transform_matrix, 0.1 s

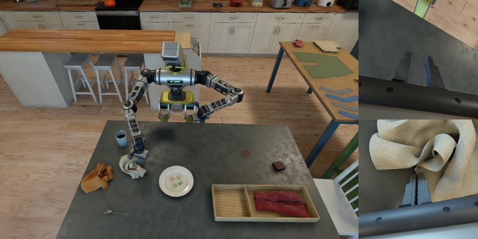R 613 -210 14, 13 -3 -99, -30 -95 -1, 2. L 335 184 172, -49 -10 -87, -26 96 4, 26. Base. Camera 1451 109 1210, -73 -4 -68, -5 100 -1
right matrix: 0.945 -0.300 0.127 0.613 -0.298 -0.954 -0.034 -0.210 0.132 -0.006 -0.991 0.014; gripper: 0.002
left matrix: -0.833 -0.264 -0.486 0.335 -0.249 0.964 -0.097 0.184 0.494 0.040 -0.868 0.172; gripper: 0.026
base: 0.000 0.000 0.000

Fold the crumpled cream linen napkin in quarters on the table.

right matrix: 0.945 -0.301 0.126 0.612 -0.299 -0.954 -0.035 -0.210 0.130 -0.005 -0.991 0.015; gripper: 0.000
left matrix: -0.833 -0.264 -0.487 0.336 -0.249 0.964 -0.097 0.183 0.495 0.041 -0.868 0.172
